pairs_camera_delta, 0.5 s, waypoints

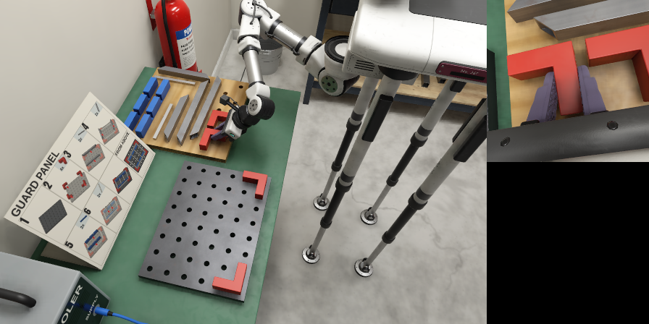R -93 -99 1238, -67 30 68, 22 -80 56, 25. Base. Camera 999, 0 -58 -82

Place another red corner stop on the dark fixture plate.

position x=-7 y=-25 z=-69 rotation rx=+0.0 ry=-0.5 rz=-0.9 grip=-25 | base forward=+0 left=+0 turn_left=+0.0
